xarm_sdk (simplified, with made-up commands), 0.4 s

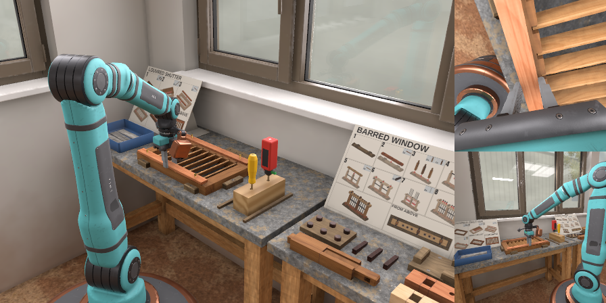R 524 -46 55, 0 0 -100, 82 -57 0, 31. Camera -942 -546 797, 90 17 -41, 18 -98 -1
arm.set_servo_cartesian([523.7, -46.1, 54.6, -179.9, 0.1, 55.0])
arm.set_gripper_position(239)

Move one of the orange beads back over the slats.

arm.set_servo_cartesian([529.1, -50.4, 74.5, -180.1, 0.1, 55.0])
arm.set_gripper_position(1)
